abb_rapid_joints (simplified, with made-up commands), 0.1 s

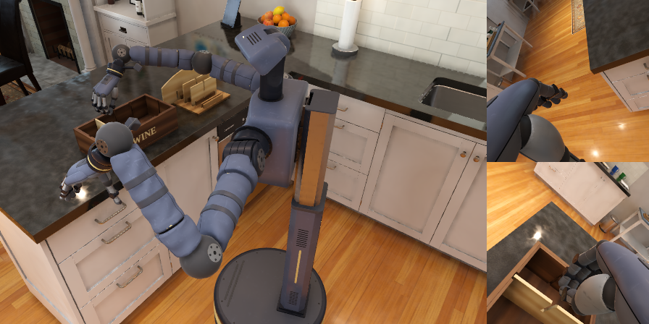R joints 95 16 -82 45 118 -71 -48, 683 -45 1097, 1 10 -99, 26 96 10, 0, tips 14 46 122, 21 55 122, 4 57 125, -12 68 122, -27 70 109. L joints -15 83 65 110 90 -104 14, 369 487 1218, 0 0 -100, -100 0 0, 96, tips 15 12 123, 21 -106 124, 4 -106 125, -13 -107 122, -28 -104 102. Torso joints 698. Base. Camera -163 1043 1860, 22 -76 -62, -96 -28 1
T_ROB_R: MoveAbsJ [94.7,16.4,-81.7,45.3,118.2,-70.7,-48.1], v10, fine, tool0;
T_ROB_R: g_MoveTo 0.0;
T_ROB_R: Set_thumb [14.1,46.3,122.2];
T_ROB_R: Set_index [21.0,55.4,122.3];
T_ROB_R: Set_middle [4.3,57.1,125.5];
T_ROB_R: Set_ring [-12.4,68.0,121.7];
T_ROB_R: Set_little [-27.4,69.8,109.1];
T_ROB_L: MoveAbsJ [-14.9,83.0,65.5,109.8,90.5,-104.0,13.8], v10, fine, tool0;
T_ROB_L: g_MoveTo 96.0;
T_ROB_L: Set_thumb [15.0,12.0,123.1];
T_ROB_L: Set_index [21.1,-105.6,124.2];
T_ROB_L: Set_middle [4.0,-106.2,125.3];
T_ROB_L: Set_ring [-12.6,-106.9,121.5];
T_ROB_L: Set_little [-28.2,-104.4,102.2];
Set_torso [697.5];
Set_base [0.0,0.0,0.0];

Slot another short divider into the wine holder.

T_ROB_R: MoveAbsJ [95.1,16.2,-81.6,45.0,118.2,-71.1,-48.0], v20, fine, tool0;
T_ROB_R: Set_thumb [14.6,49.8,121.0];
T_ROB_R: Set_index [21.0,49.9,120.0];
T_ROB_R: Set_middle [4.3,57.3,125.6];
T_ROB_R: Set_little [-27.2,70.3,109.1];
